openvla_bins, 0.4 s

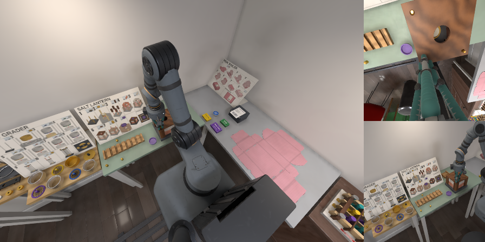R -146 38 815, -1 59 81, 50 -70 51, 15. Base. Camera 839, 0 -59 -81

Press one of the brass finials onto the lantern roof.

128 130 131 126 128 128 15 128 128 128
